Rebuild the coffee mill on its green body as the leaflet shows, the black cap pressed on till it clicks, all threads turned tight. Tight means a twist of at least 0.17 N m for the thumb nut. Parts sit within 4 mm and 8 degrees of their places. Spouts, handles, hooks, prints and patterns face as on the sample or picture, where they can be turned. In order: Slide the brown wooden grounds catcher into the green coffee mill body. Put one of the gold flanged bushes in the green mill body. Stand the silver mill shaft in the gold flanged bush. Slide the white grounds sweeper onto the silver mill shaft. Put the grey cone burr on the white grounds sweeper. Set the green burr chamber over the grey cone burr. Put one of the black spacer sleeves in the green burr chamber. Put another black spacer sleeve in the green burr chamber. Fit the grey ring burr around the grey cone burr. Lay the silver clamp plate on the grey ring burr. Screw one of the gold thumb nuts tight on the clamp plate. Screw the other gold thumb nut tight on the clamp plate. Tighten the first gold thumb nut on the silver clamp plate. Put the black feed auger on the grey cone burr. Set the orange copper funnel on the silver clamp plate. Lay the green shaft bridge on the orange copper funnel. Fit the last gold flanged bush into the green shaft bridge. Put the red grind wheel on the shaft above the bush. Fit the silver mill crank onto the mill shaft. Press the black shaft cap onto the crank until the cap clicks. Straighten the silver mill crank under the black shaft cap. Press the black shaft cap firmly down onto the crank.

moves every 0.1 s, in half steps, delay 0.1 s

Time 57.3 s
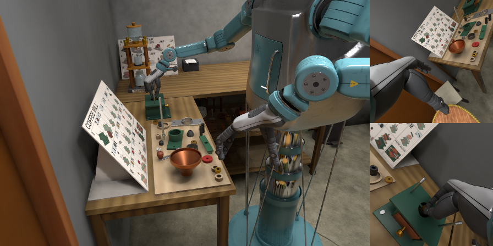C527 R451622570499600499406499465000t515536624i517552626m507543570e542561589 L532587374500600500594500466096t515512623i521394624m504394625e622532345

Rm500500497
hold
Rm500500497
hold
R507538502m500500498
R504520501t501506498i501495498m500500501
R502502499t500497500i499510501m500500506e501490508
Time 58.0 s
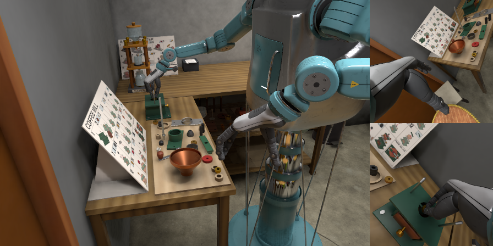C527 R451622570499600500406499465000t515536624i517552626m507543565e542561589 L532587374500600500594500466096t515512623i521394624m504394625e622532345

R502488499t500491500i499513499m500500509
R502474499t500490501i498516500m500500506
R502454499t500492500m500500504
R501438497i499505500
R502424482496498499500t500499500i500501500
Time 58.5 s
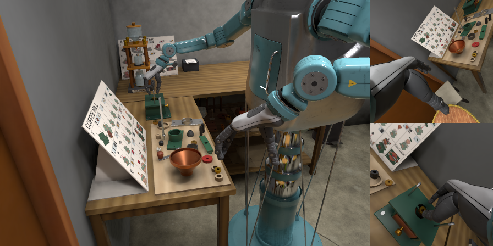C527 R451615570500600500406500465014t515527624i515568626m507543573e543557591 L531587375500600500594500466096t515512623i521394624m504394625e622532345

R507420461492498496500
R513444431487496494500
R516478409483494493500
R518508398480492492500
R518522398480492492500
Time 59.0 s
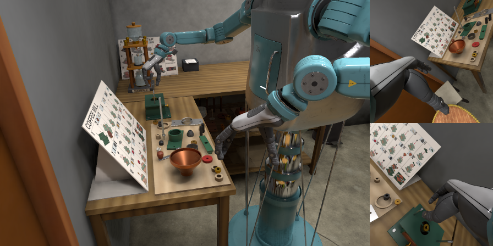C527 R454602554504599490408500462014t515526625i515568626m507543574e542553593 L531587375500600500594500466096t515512623i521394624m504394625e622532345

R518526398482492492500
R517526396481492490500
R517526396481492490500
R518526398482492492500
R519528400480492492500
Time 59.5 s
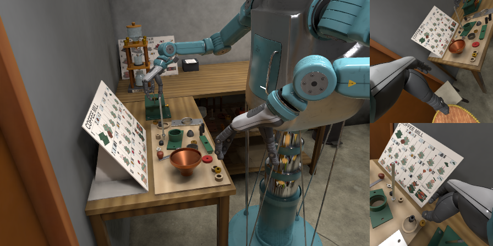C527 R459609525514596474411501455014t515526625i515568626m507543574e538564584 L531587375500600500594500466096t515512623i521394624m504394625e622532345

R520528401481492490500
R514524416484494491500
R510520435488496496500
R507514466493498498500
R504506488
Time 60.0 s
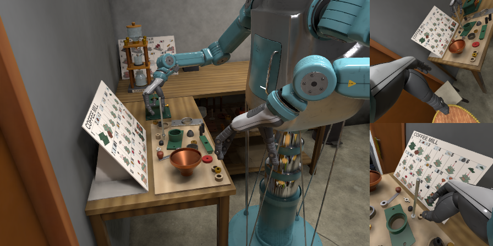C527 R463615503522590462413500450014t515526625i515568626m507543574e535573573 L531587375500600500594500466096t515512623i521394624m504394625e622532345

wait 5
R499500503
hold
hold
hold
R509508484
